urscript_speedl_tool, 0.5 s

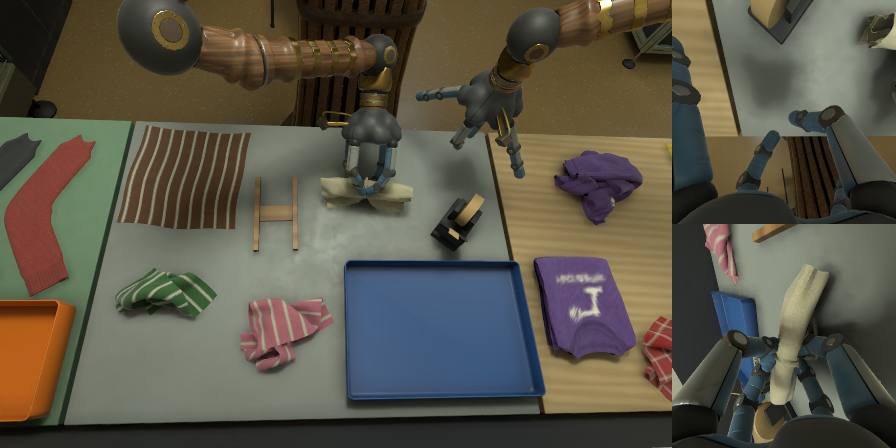R 124 741 392, 0 68 -74, 70 53 49, 19, tips 0 -19 176, 21 9 175, 5 20 176, -15 -9 174. L 356 690 508, 0 100 0, -70 0 -71, 26, tips 0 23 179, 146 0 157, 0 -23 179, -146 0 158. Base. Camera 800, 6 93 37, 100 -7 0

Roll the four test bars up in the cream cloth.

speedl(in_tool([0.027, 0.028, -0.018, -0.20, 0.19, 0.00]), a=5) # right
rq_move(249) # right
set_thumb([0.000, 0.000, 0.000]) # right
set_index([0.000, 0.000, 0.000]) # right
set_middle([0.000, 0.000, 0.000]) # right
set_ring([0.000, 0.000, 0.000]) # right
speedl(in_tool([0.000, 0.000, 0.000, 0.00, 0.00, 0.00]), a=5) # left
rq_move(221) # left
set_thumb([0.000, 0.000, 0.000]) # left
set_index([0.000, 0.000, 0.000]) # left
set_middle([0.000, 0.000, 0.000]) # left
set_ring([0.000, 0.000, 0.000]) # left
set_base([0.000, 0.000, 0.000])
